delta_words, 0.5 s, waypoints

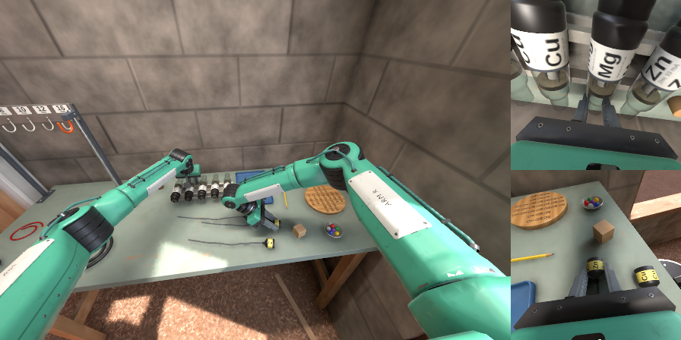R 77 599 427, 75 65 -9, -5 -9 -100, 31. L -317 592 682, -7 90 43, -99 -2 -13, 25. Camera 618, 0 61 79, 100 0 0

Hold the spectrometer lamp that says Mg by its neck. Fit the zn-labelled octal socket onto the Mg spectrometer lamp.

R left 9 up 25 tipaway 0 close 10 L up 10 tipaway 0 close 25
